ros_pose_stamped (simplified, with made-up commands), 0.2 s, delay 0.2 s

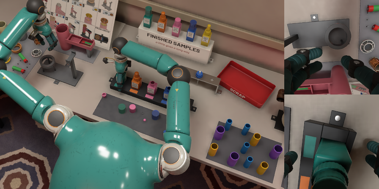R 495 136 42, -1 0 -100, 97 23 -1, 106, tips 0 -62 146, 12 61 147, -12 61 147. L 456 482 183, 0 0 -100, 17 99 0, 28, tips 0 23 146, 12 -22 147, -12 -22 146. Base. Camera -477 -301 1520, 52 18 -84, 35 -94 2
right_pose: {position: {x: 0.4949, y: 0.1360, z: 0.0415}, orientation: {x: -0.621, y: -0.783, z: 0.004, w: 0.006}}
right_gripper: {position: 0.1063}
right_thumb: {thumb_x: 0.0000, thumb_y: -0.0623, thumb_z: 0.1460}
right_index: {index_x: 0.0115, index_y: 0.0612, index_z: 0.1466}
right_middle: {middle_x: -0.0115, middle_y: 0.0611, middle_z: 0.1467}
left_pose: {position: {x: 0.4558, y: 0.4824, z: 0.1828}, orientation: {x: 0.087, y: 0.996, z: -0.001, w: 0.001}}
left_gripper: {position: 0.0281}
left_thumb: {thumb_x: 0.0000, thumb_y: 0.0232, thumb_z: 0.1460}
left_index: {index_x: 0.0115, index_y: -0.0222, index_z: 0.1470}
left_middle: {middle_x: -0.0115, middle_y: -0.0219, middle_z: 0.1463}
base: {forward: 0.0000, left: 0.0000, turn_left: 0.000}

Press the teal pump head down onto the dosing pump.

right_pose: {position: {x: 0.4939, y: 0.1358, z: 0.0226}, orientation: {x: -0.622, y: -0.783, z: 0.003, w: 0.006}}
right_gripper: {position: 0.1070}
right_thumb: {thumb_x: 0.0000, thumb_y: -0.0628, thumb_z: 0.1459}
right_index: {index_x: 0.0115, index_y: 0.0610, index_z: 0.1469}
right_middle: {middle_x: -0.0115, middle_y: 0.0615, middle_z: 0.1466}
left_pose: {position: {x: 0.4557, y: 0.4827, z: 0.1829}, orientation: {x: 0.086, y: 0.996, z: -0.001, w: 0.001}}
left_gripper: {position: 0.0283}
left_thumb: {thumb_x: 0.0000, thumb_y: 0.0232, thumb_z: 0.1459}
left_index: {index_x: 0.0115, index_y: -0.0218, index_z: 0.1470}
left_middle: {middle_x: -0.0115, middle_y: -0.0220, middle_z: 0.1462}
base: {forward: -0.0001, left: -0.0001, turn_left: 0.000}
